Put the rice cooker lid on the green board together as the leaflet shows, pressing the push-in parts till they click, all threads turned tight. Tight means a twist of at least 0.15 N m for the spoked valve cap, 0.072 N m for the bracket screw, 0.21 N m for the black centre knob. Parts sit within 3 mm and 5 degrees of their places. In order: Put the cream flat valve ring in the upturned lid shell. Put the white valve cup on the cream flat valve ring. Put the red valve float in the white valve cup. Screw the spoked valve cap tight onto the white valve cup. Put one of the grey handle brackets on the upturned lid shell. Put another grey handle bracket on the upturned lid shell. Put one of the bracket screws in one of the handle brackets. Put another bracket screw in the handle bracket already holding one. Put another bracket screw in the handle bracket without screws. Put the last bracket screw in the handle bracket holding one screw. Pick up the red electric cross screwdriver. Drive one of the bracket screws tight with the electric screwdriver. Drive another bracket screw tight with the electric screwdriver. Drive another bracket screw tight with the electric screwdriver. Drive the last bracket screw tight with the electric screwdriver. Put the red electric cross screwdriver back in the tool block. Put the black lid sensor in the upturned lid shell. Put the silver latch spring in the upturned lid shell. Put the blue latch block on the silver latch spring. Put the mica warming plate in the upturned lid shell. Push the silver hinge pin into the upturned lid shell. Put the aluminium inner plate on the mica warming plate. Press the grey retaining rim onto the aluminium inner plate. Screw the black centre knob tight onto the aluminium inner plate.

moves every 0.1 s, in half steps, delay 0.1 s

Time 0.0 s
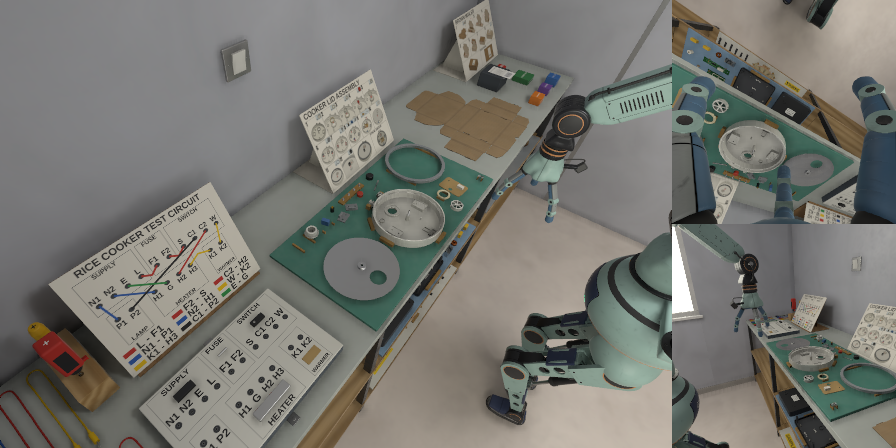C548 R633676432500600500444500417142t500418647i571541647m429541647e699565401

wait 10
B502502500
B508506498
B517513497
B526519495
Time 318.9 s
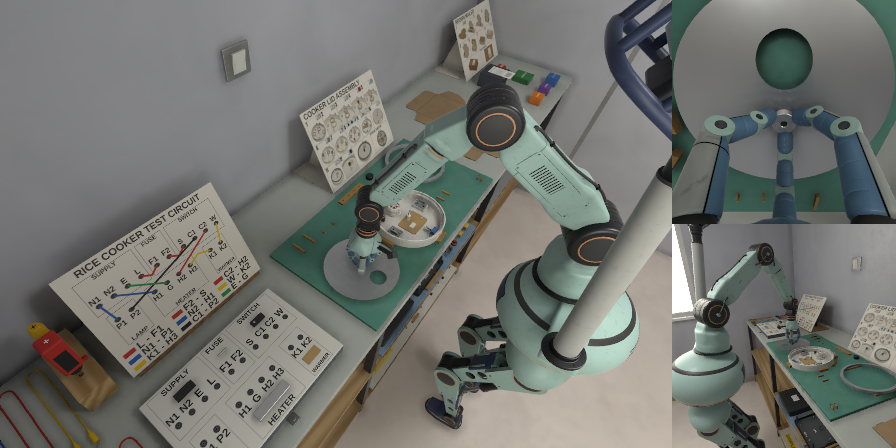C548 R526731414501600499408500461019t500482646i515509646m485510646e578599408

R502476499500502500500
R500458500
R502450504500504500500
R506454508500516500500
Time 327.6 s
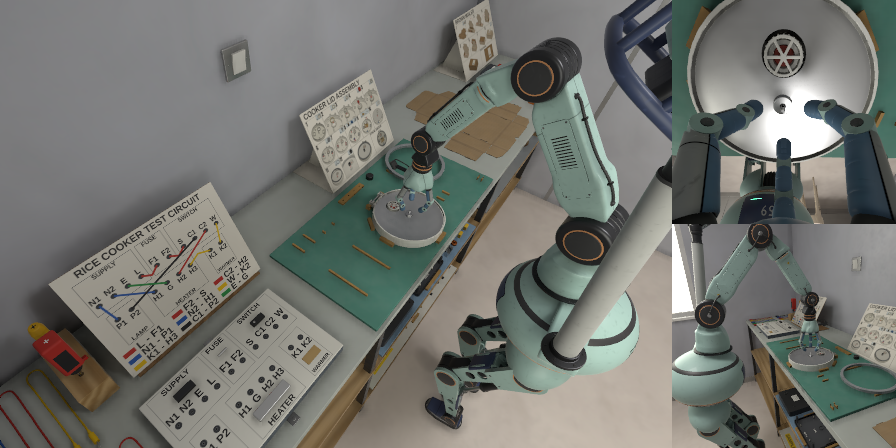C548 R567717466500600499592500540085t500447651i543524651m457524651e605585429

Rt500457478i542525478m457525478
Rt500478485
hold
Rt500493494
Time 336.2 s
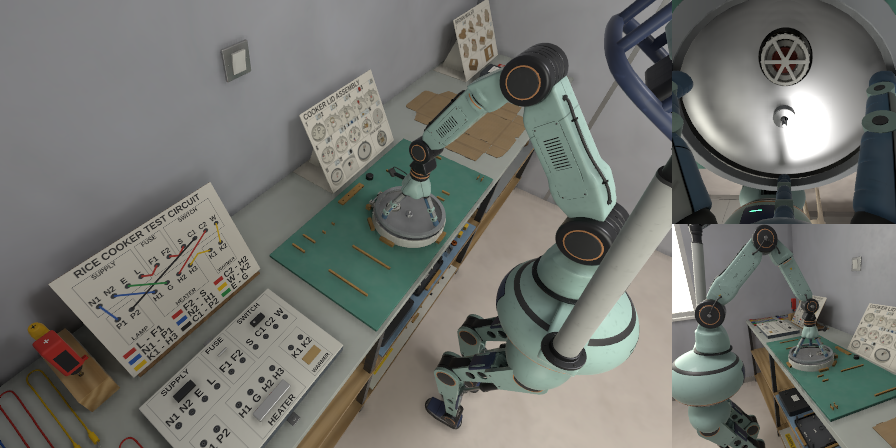C548 R567725465500600499592501539142t500404637i581547642m418547642e602589433

Ri516509476m484508476
Ri516509476m484508476
Ri516509476m484508476
Rt500484489i516509476m484508476
Ri516509476m484508476
Ri516510476m484508476
Rt500484489i516510476m483508476
Ri516510476m483508476
Rt500483489i516510476m483508476
Ri516510476m484508476
Ri516510476m484508476
Rt500484488i516510476m484509476
Ri516510476m484509476
Ri516510476m484509476
Ri516510476m484509476
Ri516510476m484509476
Rt500484487i516510476m484509476
Ri516510476m484509476
Ri516510476m484509476
Ri516510476m484509476
Ri516510476m484509476
Rt500484489i516510476m484509476
Ri516510476m484509476
Ri516510476m484509476
Rt500484490i516510476m484509476
Ri516510476m484509476
Rt500485490i516510476m484509476
Ri516511476m484509476
R500502500i516511476m484509476
R500508500501500497500i516510476m484509476
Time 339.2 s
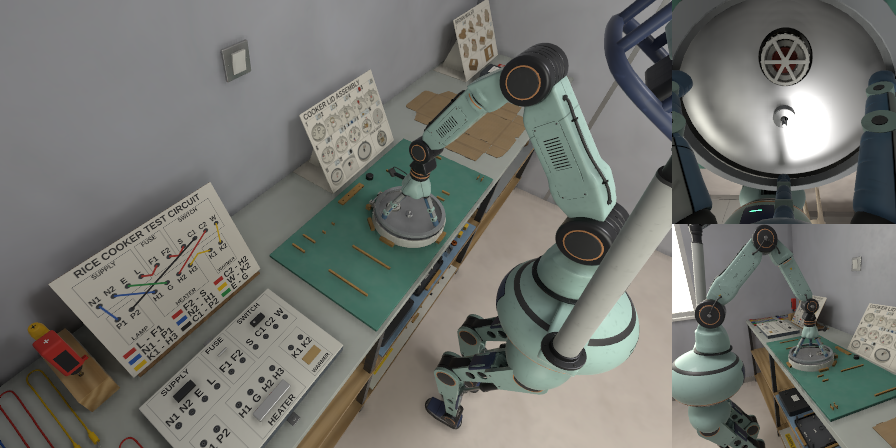C548 R567725465500600499592501539142t500404637i581547642m418547642e602589433

R501512502t500484489i516510476m484509476
R500512500i516510476m484509476
R500512500502502499500i516510476m484509476
R500510500t500484488i516510476m484509476
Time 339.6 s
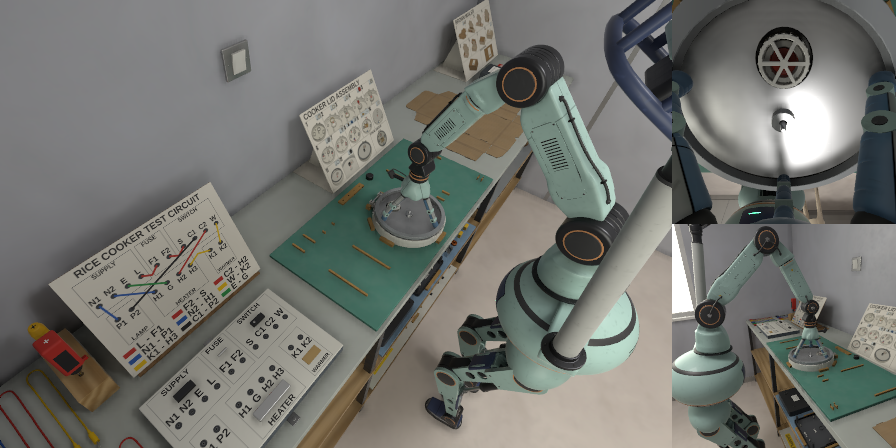C548 R567728466501600500592499539142t500404637i581547642m418547642e600591434

R500506500i516510476m484510476
Ri516510476m484510476
Ri516510476m484510476
Rt500483488i516510476m484509476
Ri516510476m484509476
Ri516510476m484509476
Ri516510476m484510476
Rt500492497i508506485m492505485
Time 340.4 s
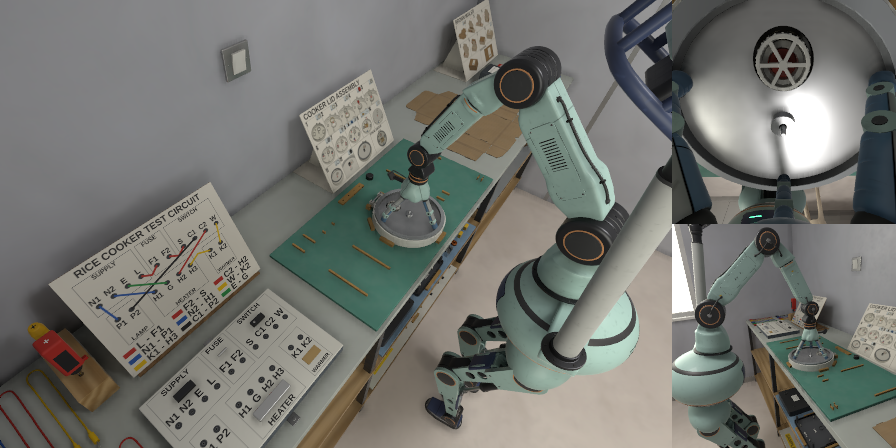C548 R567728466501600500592499538142t500404637i581547642m418547642e600592434

Rt500493498
Rt500495499
R500498500t500500501i503502497m497503497
R497496499t500515507i489493508m511494508
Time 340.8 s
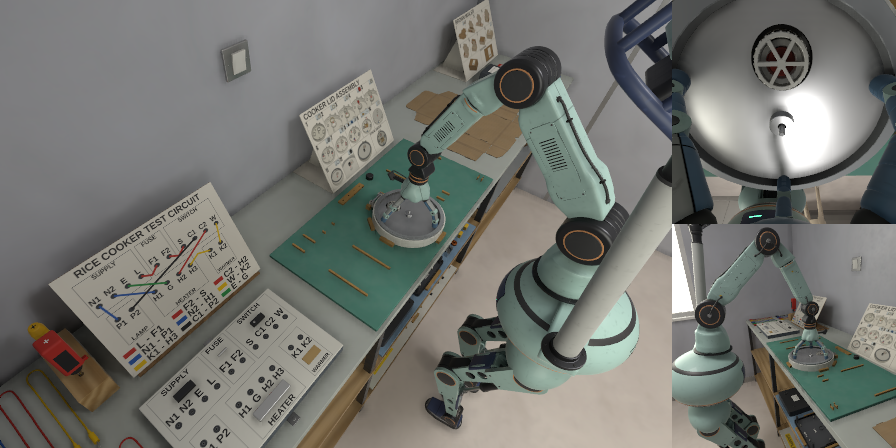C548 R567728466501600500592499538142t500402638i579547637m420546637e600592434

Rt500507503i501500503m499501503
Ri499499504m501499504
R500496500
R500492500498500501500
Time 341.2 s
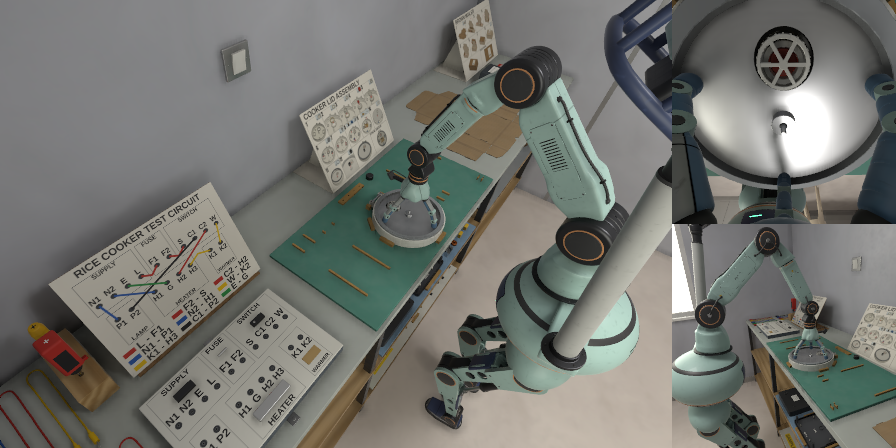C548 R567728466501600500592499538142t500409641i579546641m421546641e600591434

R500490500499500503500
R500492500t500492494i507504494m493504494
Rt500482486i517509487m483510487
Ri516509488
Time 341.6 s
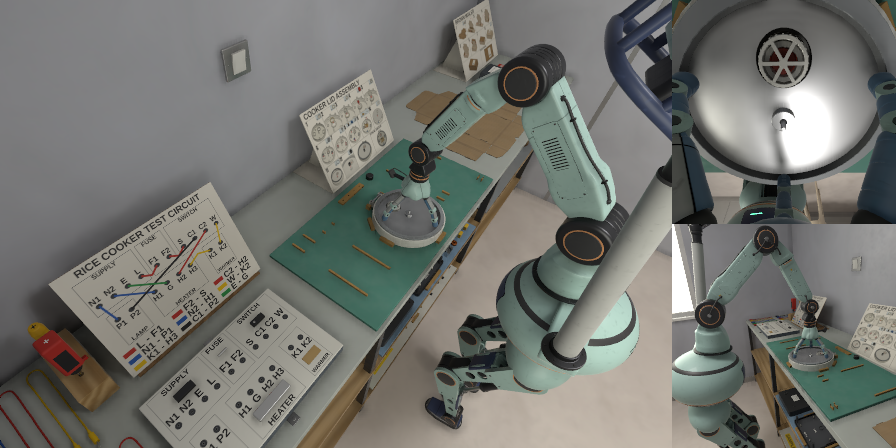C548 R567726466500600500592500538142t500397632i589551634m411552634e601590433

hold
Rm497502497
hold
hold
R500508500
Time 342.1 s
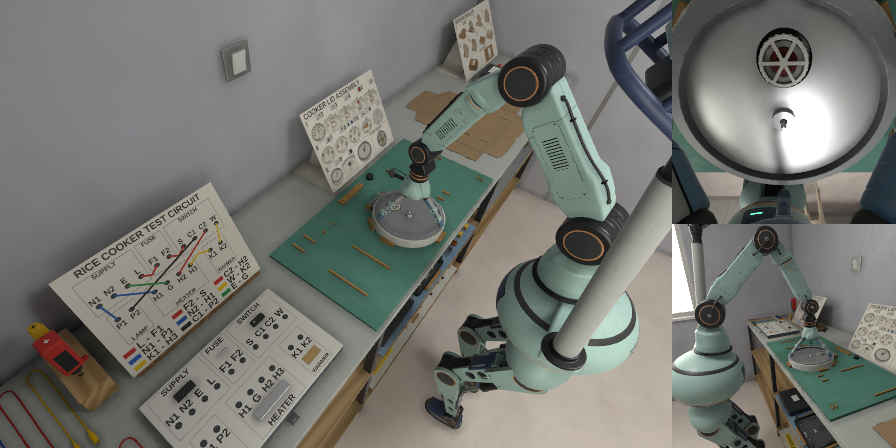C548 R567726466500600500592500538142t500391627i595555629m405555629e601590433

R500516500
R500518500
R500516500
R500516500
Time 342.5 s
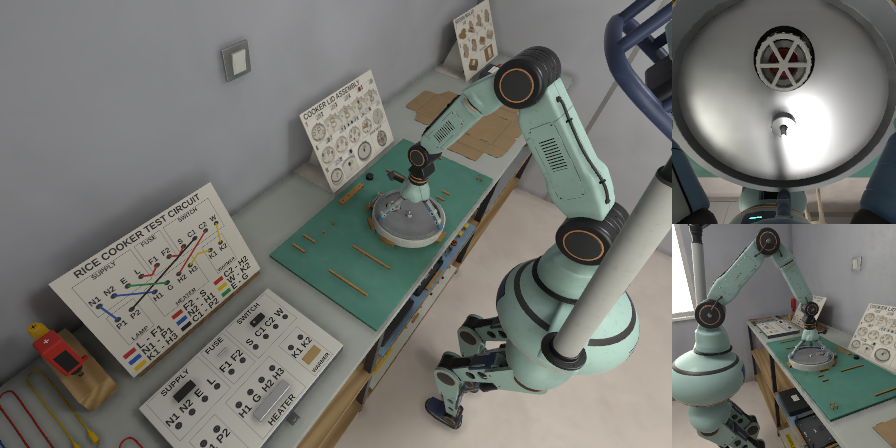C548 R567729465500600500592500538142t500391627i596556628m404556628e600592434

R500518500
R500524500m501499501
R500528500m502498502
Ri498498502
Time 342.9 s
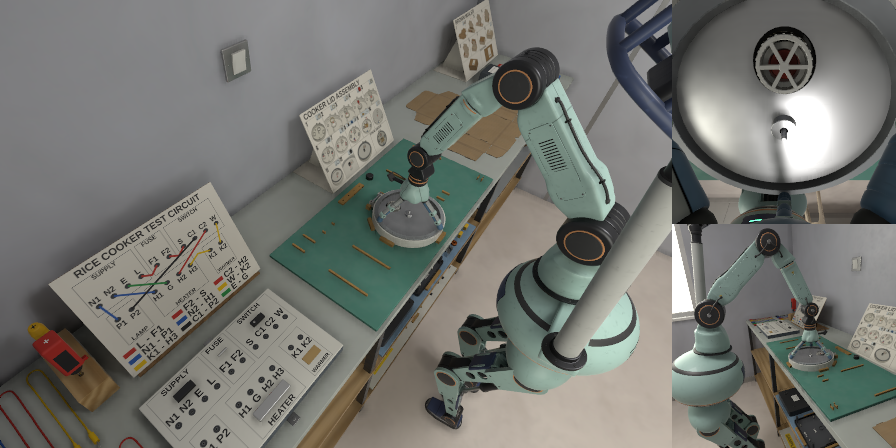C548 R567730466500600500592500538142t500391627i597557627m403557627e599593435

hold
Ri497497503m503497503
hold
R502524499i498497503m504497504
R502516499m504497504
R500504500i497496503
R500486500
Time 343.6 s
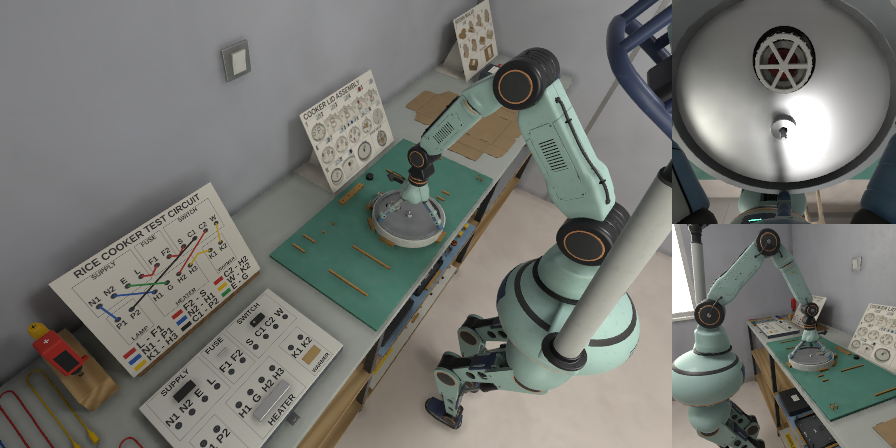C548 R567729466500600500592500538142t500391627i596556628m404556628e600592434

R500464500m504497503
R499450498i499500500m501499501
R501450497i502502498m498501498
R500464500i503503497m497502498
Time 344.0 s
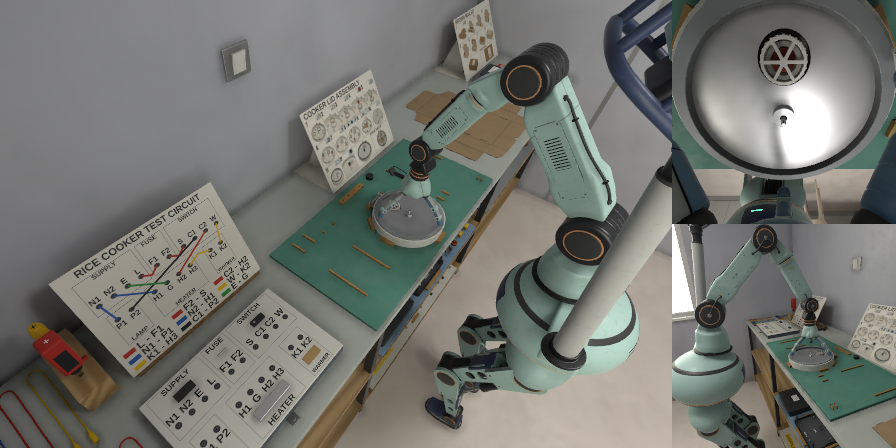C548 R567720465500600500592500538142t500391627i592552631m406553630e604587430

R501478502m498502498
R500490500
hold
hold
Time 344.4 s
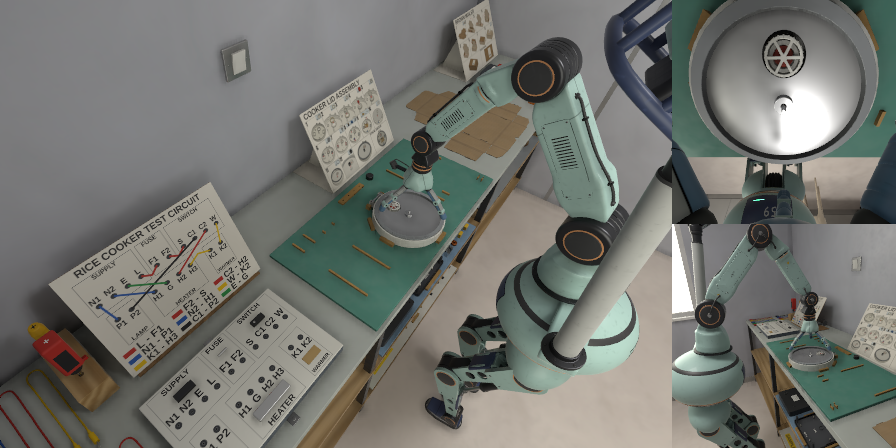C548 R567717465500600500592500538142t500391627i594554630m405555629e605585429

hold
Rt500502501i500500501m501499501
Rt500508508i494497506m507496507
Rt500518514i484491512m516491513
Rt500523517i479488516m521488516
Rt500519512i482490512m518489512
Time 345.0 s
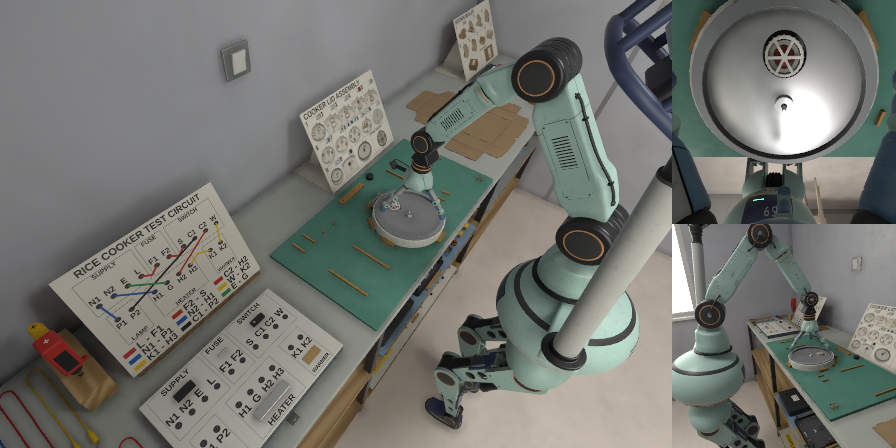C548 R567717465500600500592500538142t500407640i582547640m417548640e605585429

hold
hold
Rm502499501
Rt500502500i498499500m502499500
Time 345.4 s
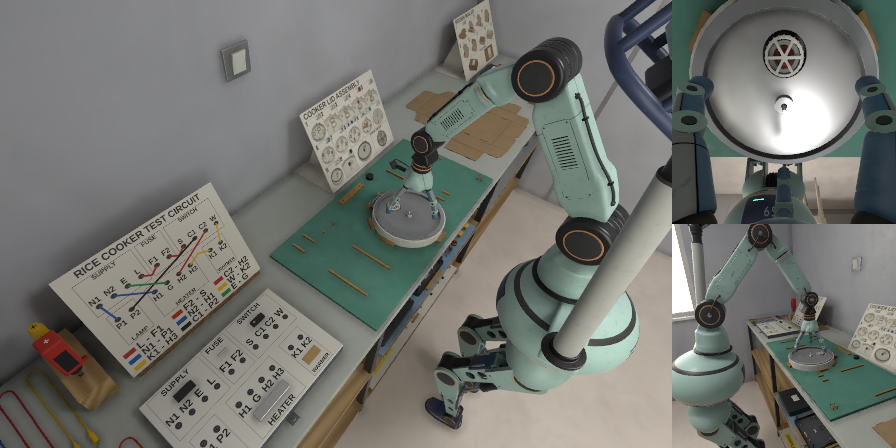C548 R567717465500600500592500538142t500418646i572542647m428541646e605585429

R499500503500496500500t500512500i489493500m511494500
R496500506500490500500m511494500
R494500510500482500500t500511500i491494500m510494500
R492500515500474500500t500507500i491495500m510494500
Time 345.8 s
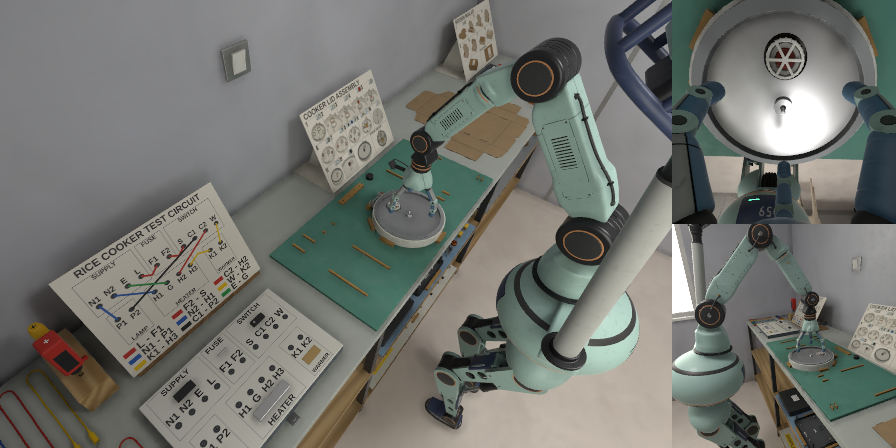C548 R566717467500600500588500548122t500431647i560534647m440534647e605586430

R489500522500464500500t500506500i490495500m511494500
R485500528500454500500t500505500i490495500m511494500
R482502534500442500500t500506500i491495500m510494500
R477502539500432500500t500507500i491494500m510494500
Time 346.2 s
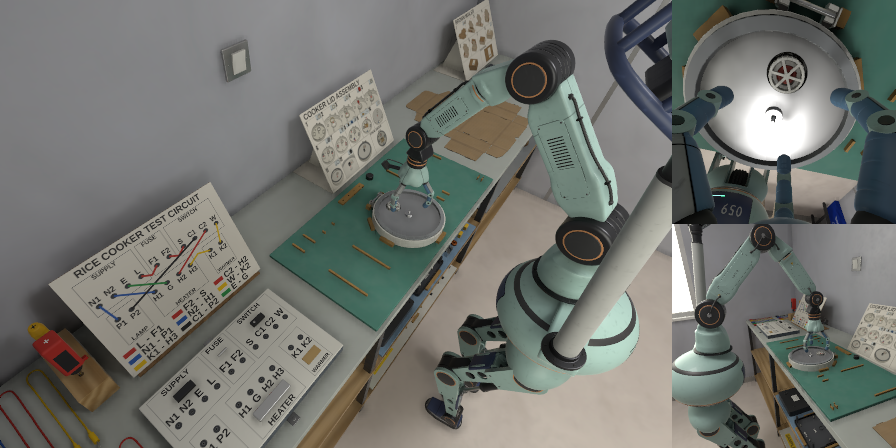C548 R563717473500600500568500573101t500437647i550529647m452528647e603588433

R475500544500426500500t500508500i490494500m510494500
R475500547500420500500t500508500i490494500m510494500
R474502545500420500500t500509500i490494500m510494500
R473502548501420502500t500509500i489494500m510494500
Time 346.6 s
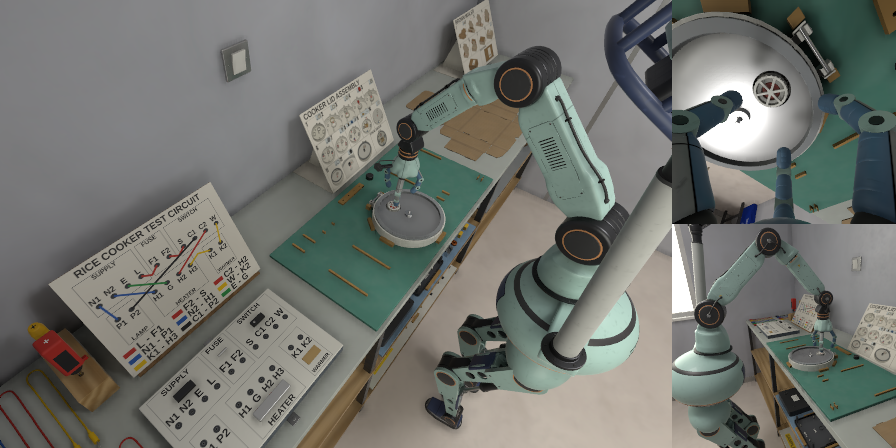C548 R557717482500600499515501599077t500447647i538522647m463521647e600594438

R473500548501418502500t500509500i489494500m511494500
R475500547500418500500t500512500i490494500m505498500
R474500545500420500500t500512500i495497500m505498500
R474500545501420502500t500512500i496498500m503498500
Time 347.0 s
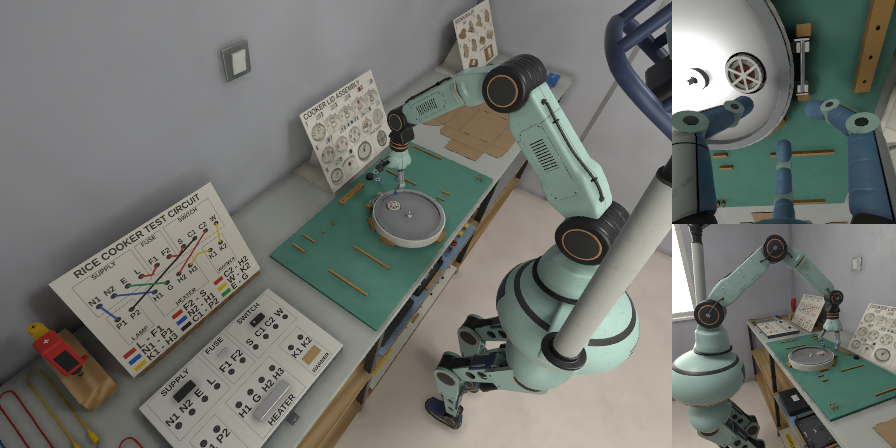C548 R551717493500600499455501589053t500461647i527516647m472516647e597601443

R475500547501418502500t500503499i494497498m506496498
R474502550500418500500t500513496i481489492m519489492
R473502548502420499500t500505499i495497498m505497499
R473502548503418501500t500513496i488493494m512493495
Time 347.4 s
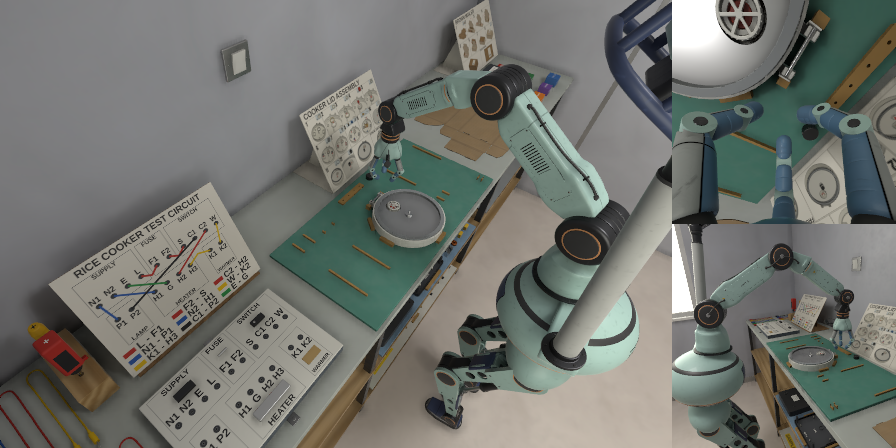C548 R545717503500600499412501547026t500473644i515509643m485509642e595610448

R474500545501420502500t500498502i511506504m490506504
R475500544500424500500
R478502541500430500500
R480502535501438502500
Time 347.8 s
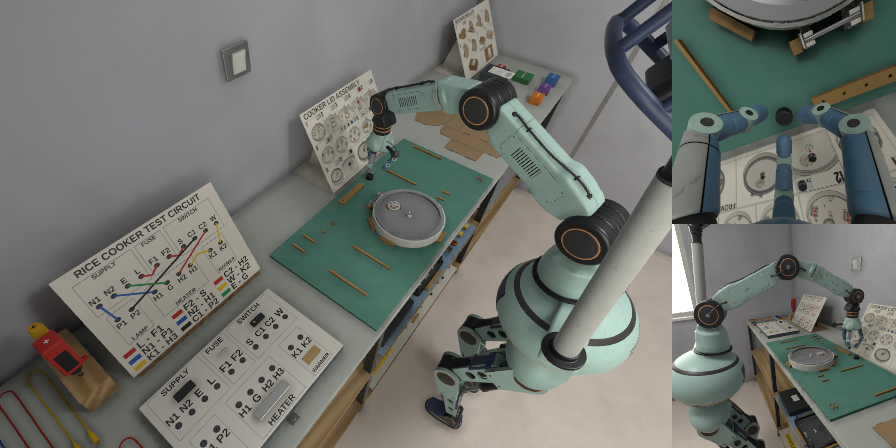C548 R540718513500600499400500490040t500471646i524514646m477514646e592620453

R484510526501452502500
R489526519500464500500
R493534513500478500500
R496532506501490502500
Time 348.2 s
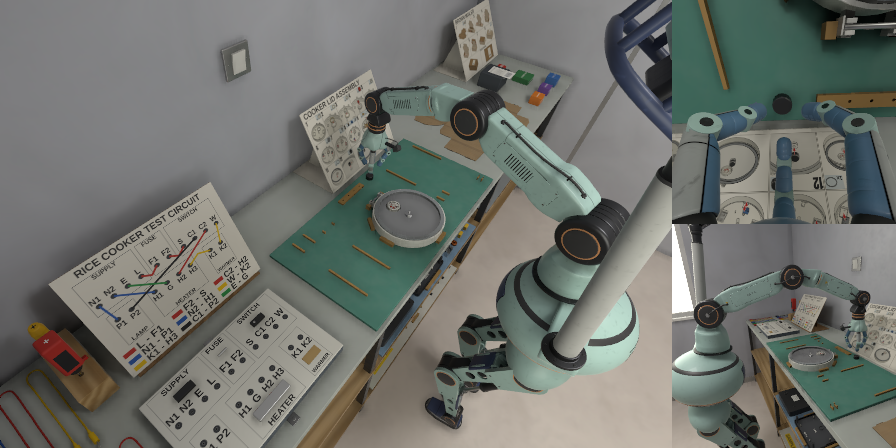C548 R537722517500600499407500462042t500471646i525515647m475515646e590630456

R499520503
hold
hold
R500502500
R500510500502502499500
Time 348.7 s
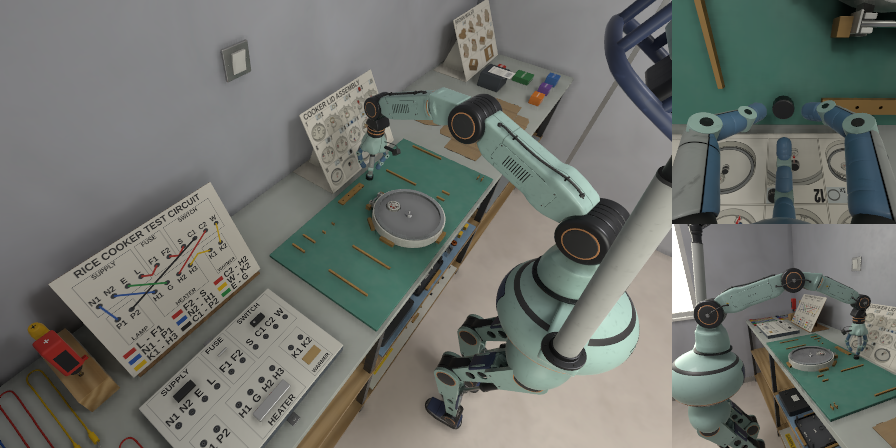C548 R537725518499600499408499461042t500471646i526515647m475515646e590631457

R500520500
R500528500
R501530502
R501528502
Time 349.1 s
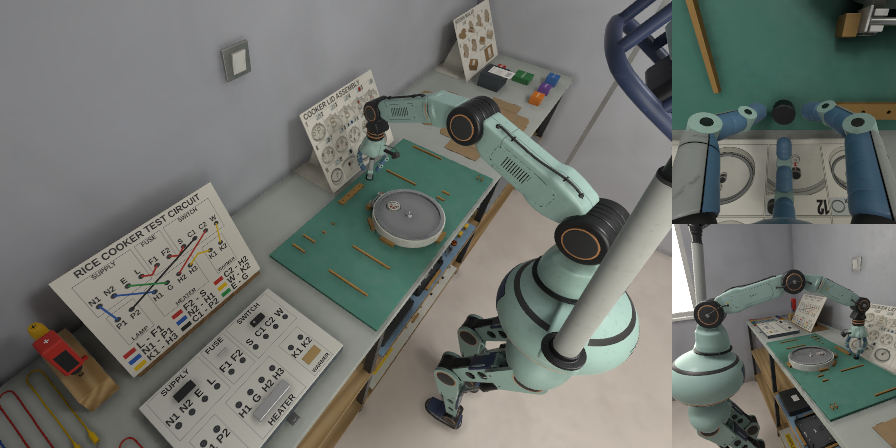C548 R537730518500600500408500462042t500471646i526515647m475515646e590634457

R500524500
hold
hold
R500500500
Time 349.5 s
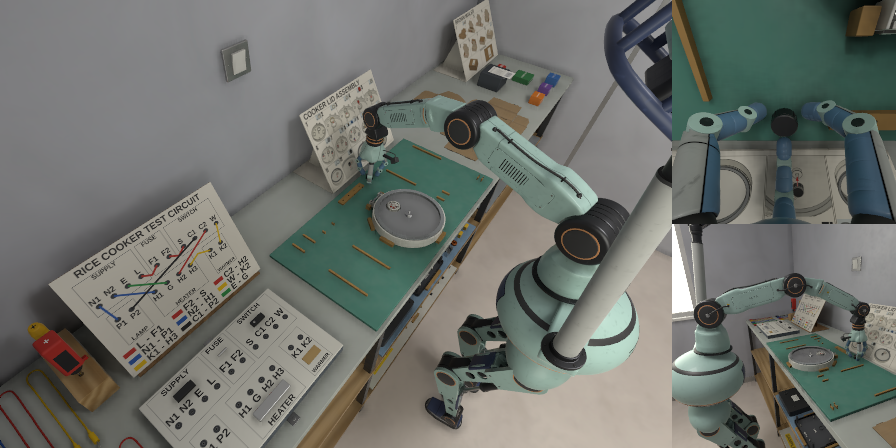C548 R537733518500600500408500462042t500471646i526515647m475515646e589636458

hold
Rt500504500i496498500m504498500
hold
Rt500504500i496498500m504498500
Rt500504500i496498500m504498500
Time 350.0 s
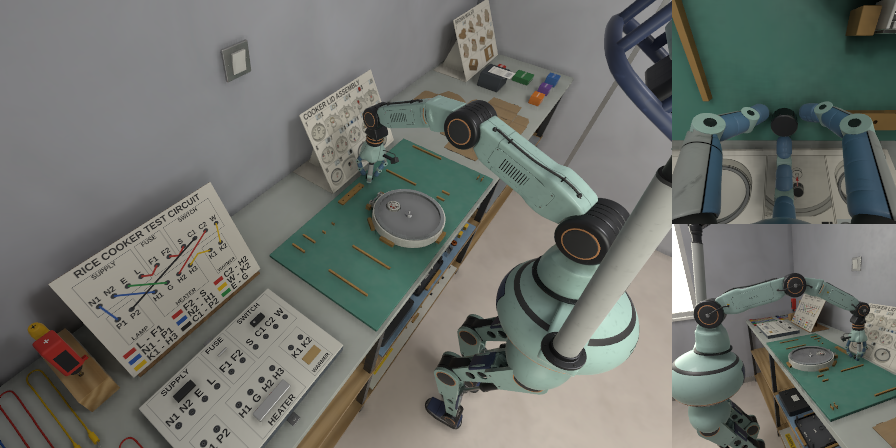C548 R537733518500600500408500462035t500475646i522513647m478513646e589636458

Rt500504500i496498500m504498500
Rt500504500i496498500m504497500
Rt500504500i496497500m504497500
Rt500504500i496497500m504497500
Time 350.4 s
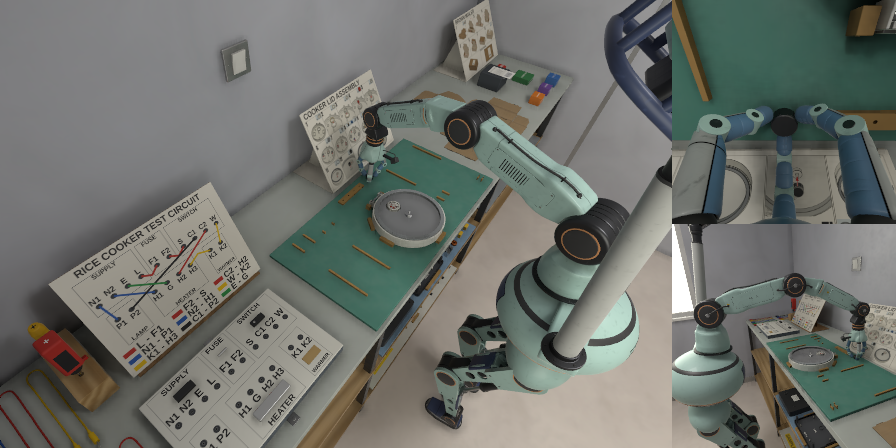C548 R537733518500600500408500462025t500479647i518510647m483510647e589636458

Rt500502500i498499500m500499500
Rt500503498i495497497m505497497
Rt500507496i490494494m510494494
Rt500511495i486492492m514492492
Rt500510496m513493494
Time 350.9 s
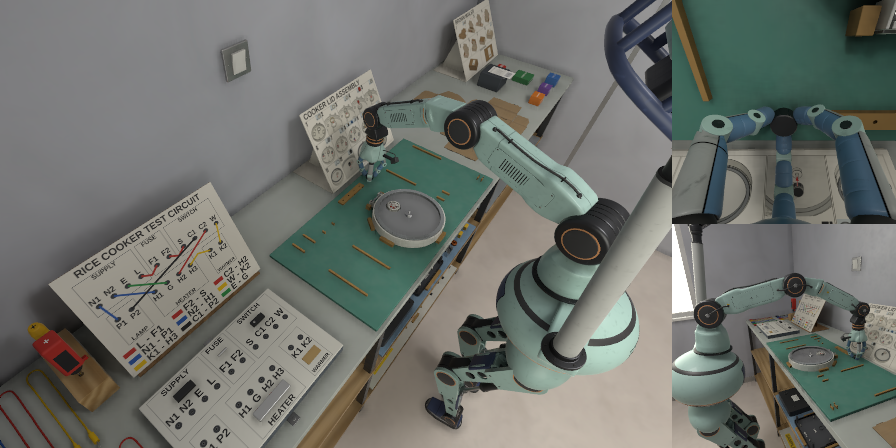C548 R537733518500600500408500462022t500481646i516509646m484509646e589636458

Ri488493494
hold
hold
R500488500
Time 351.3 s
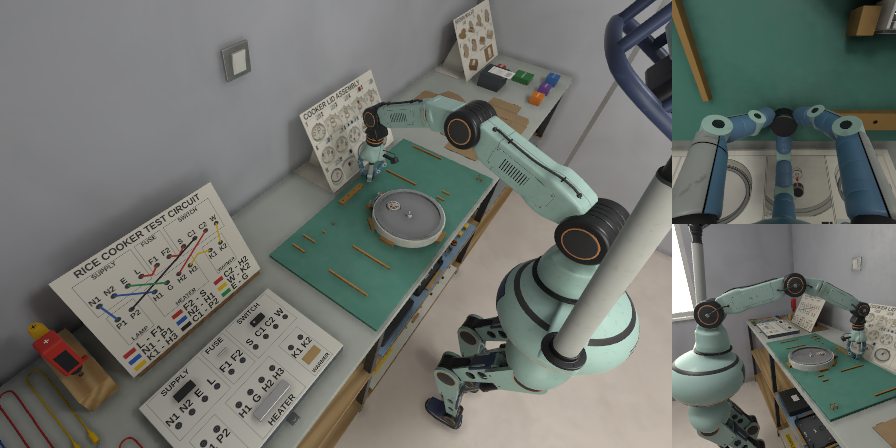C548 R537733518500600500408500462022t500481646i516509646m484509646e589636458

R500472500
R501450497500498500500
R504436491499492498500
R512444476499478498500
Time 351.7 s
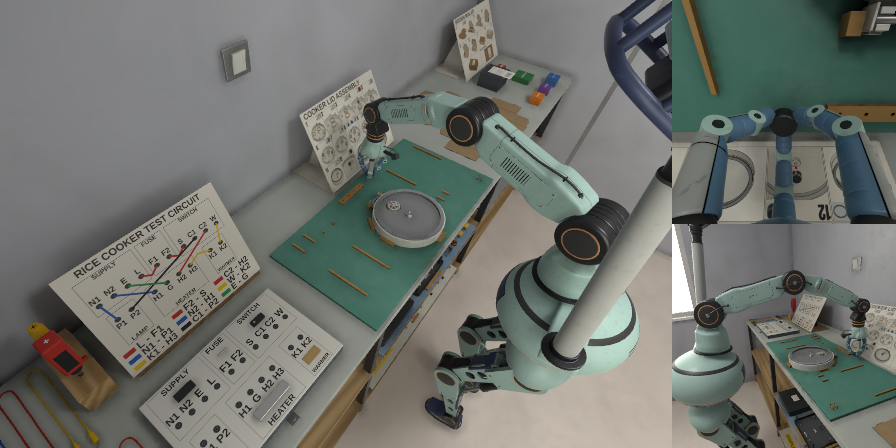C548 R537726518500600500408500460022t500481646i516509646m484509646e590629456

R524468459500462500500
R532484443500448500500
R537496432499438498500
R543500422499426498500
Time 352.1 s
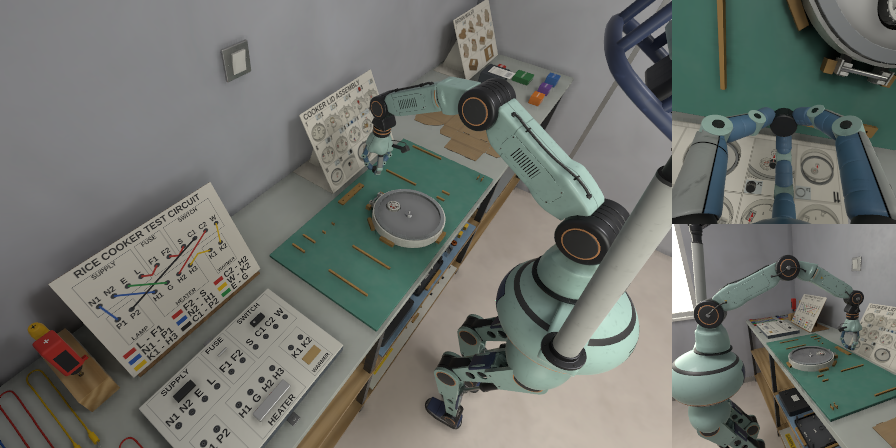C548 R544719505500600500430500428022t500481646i516509646m484509646e594612449

R546500415498420501500
R550498409498416501500
R550500409499414498500
R545500414499420498500
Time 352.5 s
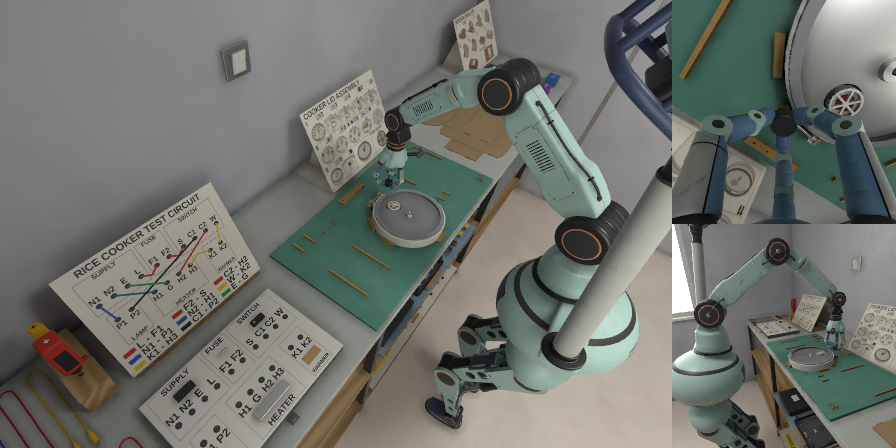C548 R553719489499600500478500403022t500481646i516509646m484509646e599597440

R543500422499426498500
R538500433499436498500
R532502443499446498500
R525502453498458501500
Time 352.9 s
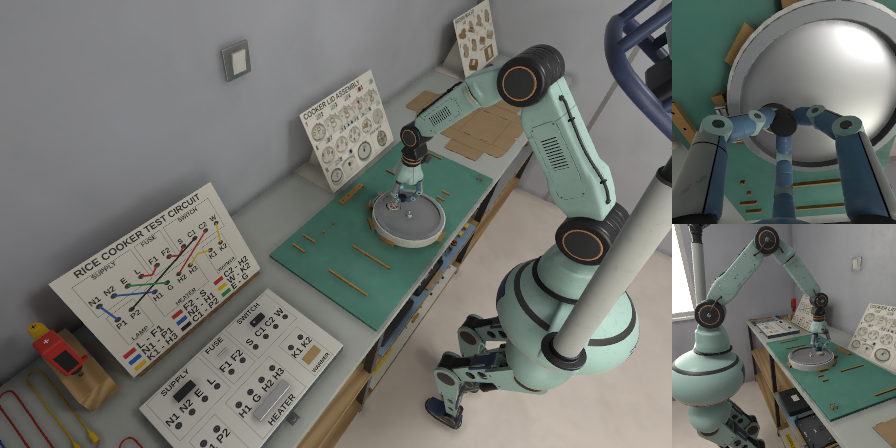C548 R562719472500600500530501405022t500481646i516509646m484509646e602589432

R520500465498468501500
R513502477499478498500
R507504487499488498500
R502504495
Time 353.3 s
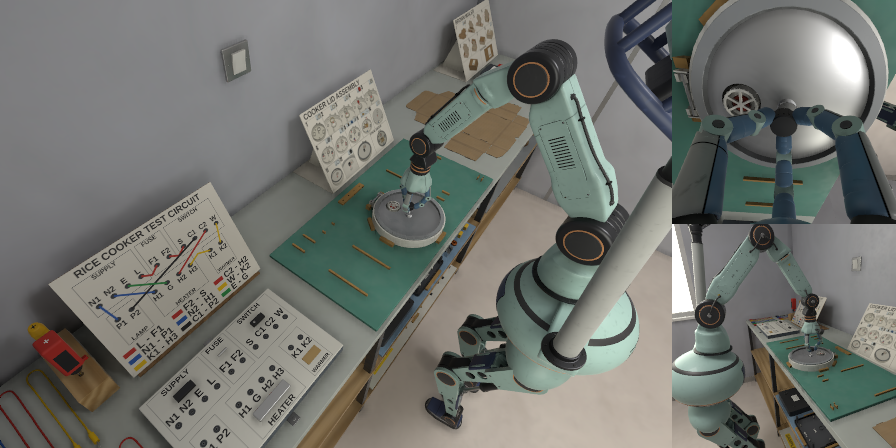C548 R566720465500600500551500414022t500481646i516509646m484509646e604586430

R499502498500498500500
R500502500
hold
hold
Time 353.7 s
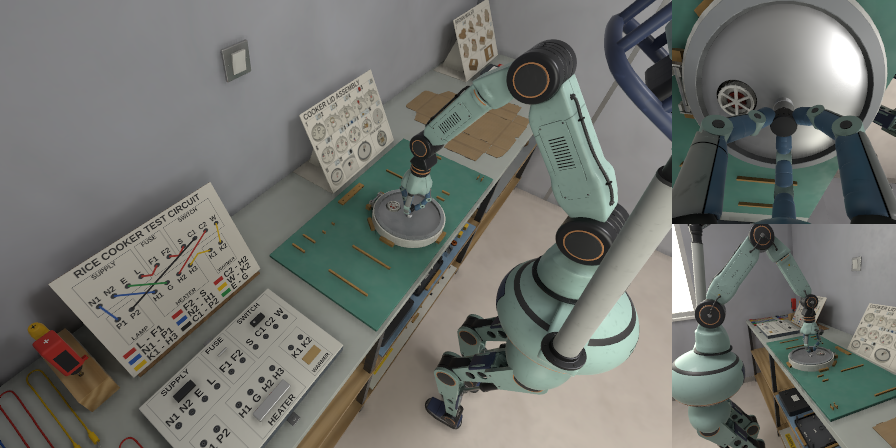C548 R566720465500600500552500415022t500481646i516509646m484509646e604587430

hold
R500500500498500501500
R501502502497500504500
R502504504497502504500
R503506501496502502500
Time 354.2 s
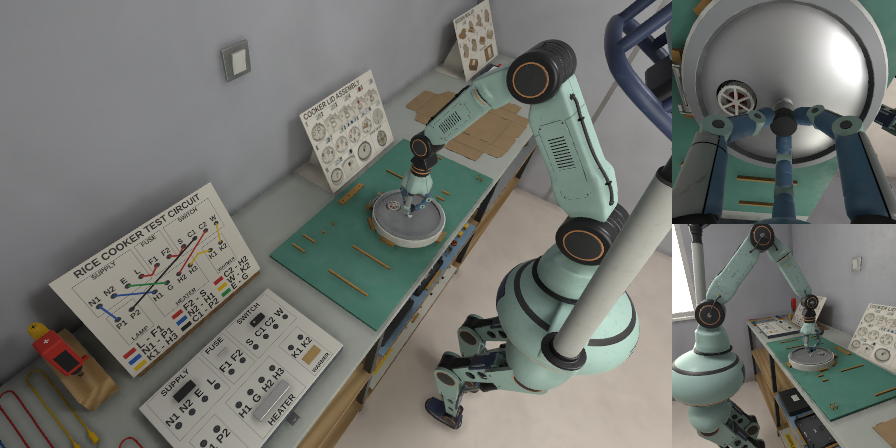C548 R566720465498600499552500414022t500481646i516509646m484509646e604587431

hold
hold
hold
R500502500501498502500
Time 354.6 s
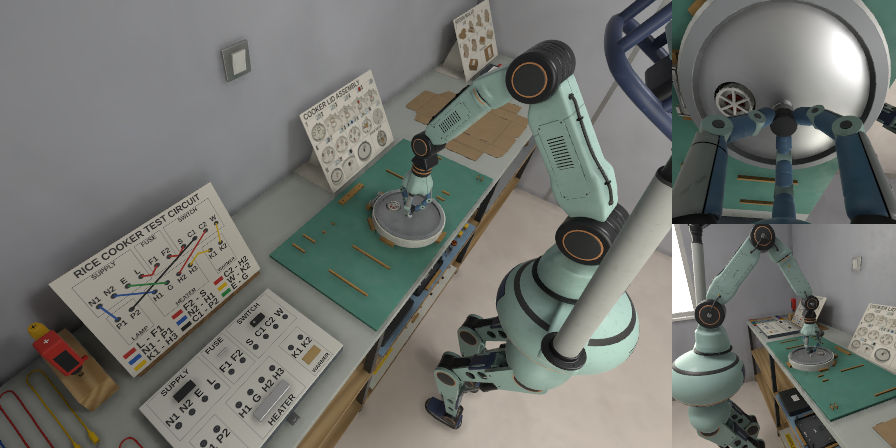C548 R567721465498600497551499414022t500481646i516509646m484509646e604587432

R499504503
R501504502
R500504500
hold
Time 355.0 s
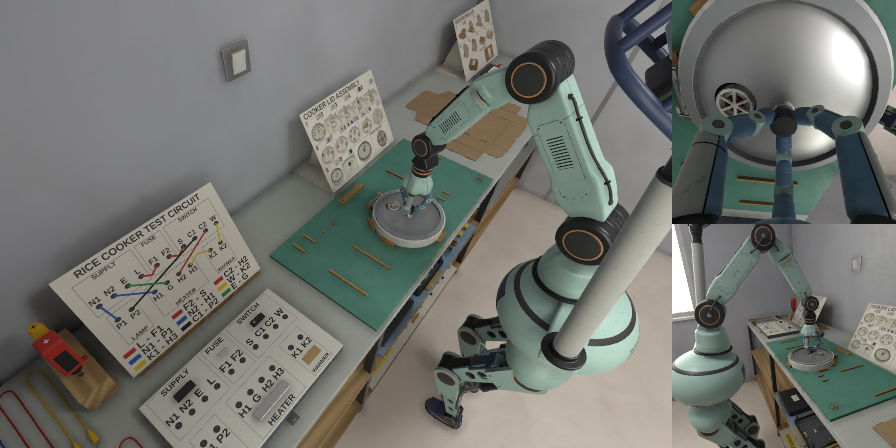C548 R567722465497600498552500415022t500481646i516509646m484509646e604588432

hold
hold
R500504500
R500506500
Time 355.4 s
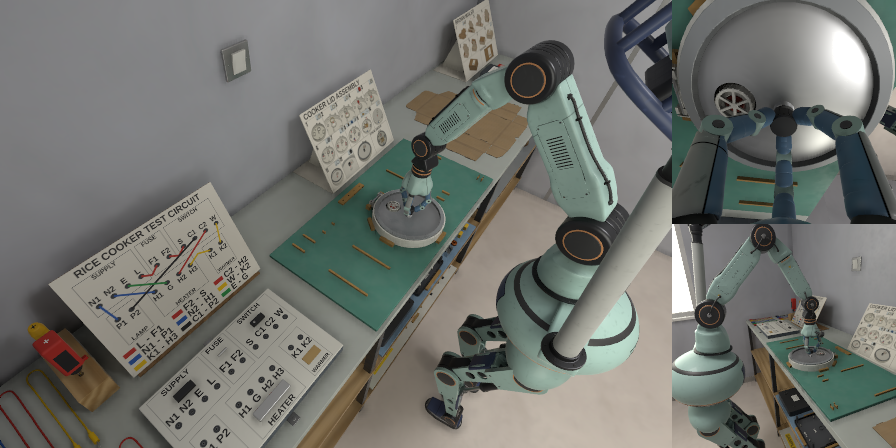C548 R567722465497600498552500415022t500481646i516509646m484509646e603588432

R500506500
R500506500
hold
R500502500
